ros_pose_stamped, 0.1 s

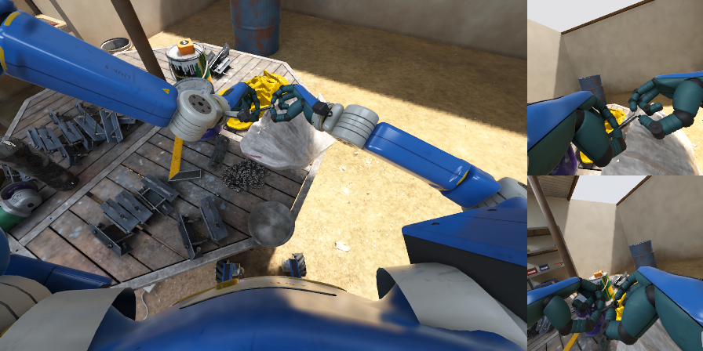R 544 -52 299, 21 87 -44, 97 -14 18, 11, tips 18 28 106, 17 65 108, 7 43 74. L 554 -21 278, 23 -58 -78, -95 5 -32, 0, tips 18 -38 107, 19 -53 109, 7 -45 62. Camera 122 -5 635, 53 -4 -85, -7 -100 0
right_pose: {position: {x: 0.5444, y: -0.0518, z: 0.2985}, orientation: {x: -0.610, y: -0.591, z: -0.447, w: 0.282}}
right_gripper: {position: 0.0106}
right_thumb: {thumb_x: 0.0177, thumb_y: 0.0285, thumb_z: 0.1064}
right_index: {index_x: 0.0174, index_y: 0.0649, index_z: 0.1080}
right_middle: {middle_x: 0.0067, middle_y: 0.0432, middle_z: 0.0743}
left_pose: {position: {x: 0.5544, y: -0.0214, z: 0.2784}, orientation: {x: 0.613, y: -0.718, z: 0.312, w: 0.105}}
left_gripper: {position: 0.0000}
left_thumb: {thumb_x: 0.0183, thumb_y: -0.0376, thumb_z: 0.1066}
left_index: {index_x: 0.0191, index_y: -0.0532, index_z: 0.1089}
left_middle: {middle_x: 0.0067, middle_y: -0.0446, middle_z: 0.0623}

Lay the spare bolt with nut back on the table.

right_pose: {position: {x: 0.5473, y: -0.0525, z: 0.2991}, orientation: {x: -0.430, y: -0.731, z: -0.508, w: 0.152}}
right_gripper: {position: 0.0104}
right_thumb: {thumb_x: 0.0177, thumb_y: 0.0286, thumb_z: 0.1064}
right_index: {index_x: 0.0174, index_y: 0.0647, index_z: 0.1080}
right_middle: {middle_x: 0.0066, middle_y: 0.0432, middle_z: 0.0744}
left_pose: {position: {x: 0.5546, y: -0.0213, z: 0.2782}, orientation: {x: 0.613, y: -0.718, z: 0.312, w: 0.105}}
left_thumb: {thumb_x: 0.0195, thumb_y: -0.0465, thumb_z: 0.1023}
left_index: {index_x: 0.0210, index_y: -0.0441, index_z: 0.1027}
left_middle: {middle_x: 0.0067, middle_y: -0.0447, middle_z: 0.0622}
